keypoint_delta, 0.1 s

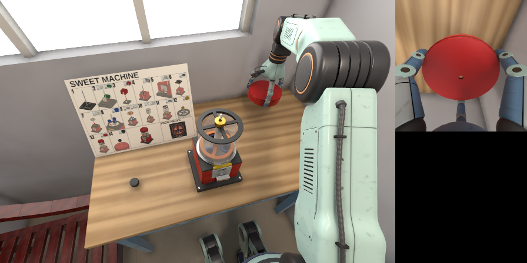R 289 490 601, 1 100 0, 14 -1 99, 131, tips 0 -74 147, 63 37 147, -63 37 147. Base. Camera 619, 0 79 62, 100 0 0

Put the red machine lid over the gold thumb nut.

R478460473525500514475500486t500513503i481488503m519490503 B500500500
